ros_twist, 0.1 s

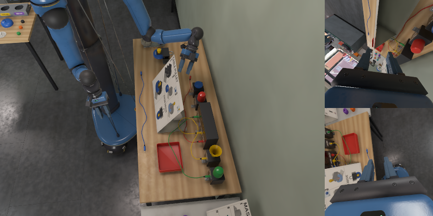R 404 -315 313, 42 -13 -90, -64 -75 -19, 30. L 523 199 293, 18 -68 -71, 63 63 -45, 45. Base. Camera 1039 -601 1379, -35 40 -85, 76 65 0

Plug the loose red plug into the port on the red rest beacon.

right_twist: {linear: {x: 0.000, y: 0.000, z: 0.000}, angular: {x: 0.00, y: 0.00, z: 0.00}}
right_gripper: {position: 0.030}
left_twist: {linear: {x: -0.005, y: -0.036, z: 0.006}, angular: {x: -0.07, y: 0.14, z: -0.02}}
left_gripper: {position: 0.045}
cmd_vel: {linear: {x: 0.000, y: 0.000}, angular: {z: 0.00}}
